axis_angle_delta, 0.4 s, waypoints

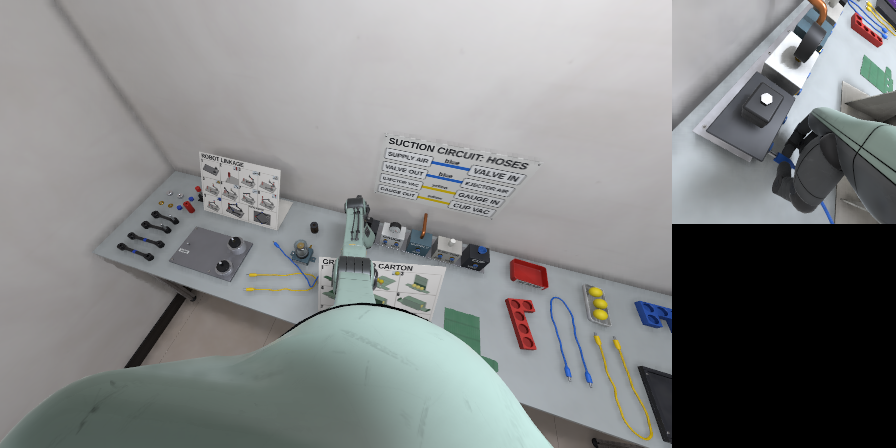R 663 142 48, 0 45 -89, -4 -89 -45, 0, tips 22 42 128, 25 68 130, 8 54 75, -14 52 67. Base. Head 20 55. Camera 98 25 991, 54 20 -82, 35 -94 0

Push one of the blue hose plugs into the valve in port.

position: 0.1 -0.2 -0.2; rotation: -0.21 0.59 0.78 0.5; gripper: 0.0; thumb: 0.4 1.9 -0.8; index: 0.5 -2.1 -1.6; middle: 0.0 0.0 0.1; ring: 0.0 0.0 0.0
base: 0.0 0.0 0.0
